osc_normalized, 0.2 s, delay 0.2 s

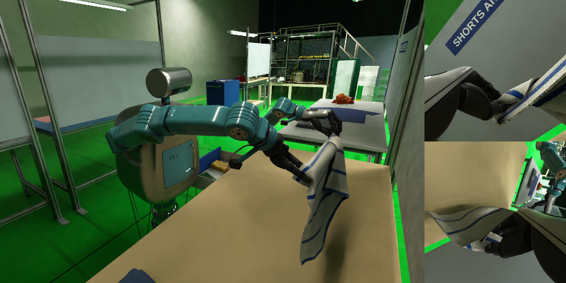R 755 -162 1151, 82 8 -57, -28 92 -28, 0, tips 16 39 125, 22 54 126, 4 49 126. L 754 226 1153, 65 5 -76, -76 -7 -65, 0, tips 15 -39 124, 22 -53 126, 5 -54 124. Base. Camera 876 -701 1435, -57 75 -34, 80 59 -3

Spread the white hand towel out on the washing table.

[0.000, 0.000, 0.000, 0.000, 0.000, 0.000, 1.00, 0.000, 0.000, 0.000, 0.000, 0.000, 0.000, 0.000, 0.000, 0.000, 0.000, 0.000, 0.000, 0.000, 0.000, 0.000, 1.00, 0.000, 0.000, 0.000, 0.000, 0.000, 0.000, 0.000, 0.000, 0.000, 0.000, 0.000, 0.000]
